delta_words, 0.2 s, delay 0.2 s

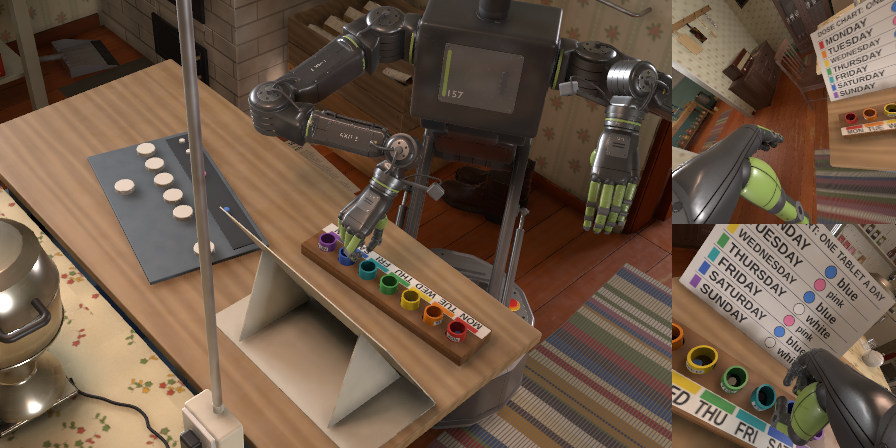R 101 1189 1236, -3 100 -3, -71 -4 -71, 7, tips 18 31 107, 18 62 108, 7 43 74, -10 40 66, -22 40 59. L 494 977 1163, 0 100 0, 26 0 96, 96, tips 15 12 123, 21 -106 124, 4 -106 125, -13 -107 122, -28 -104 102. Base. Camera 1262, 3 67 74, 100 -4 0

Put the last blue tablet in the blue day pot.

R left 72 up 7 away 46 cw 4t500500500i500500500m500500499r500500499l500500501 L right 0 B500500500
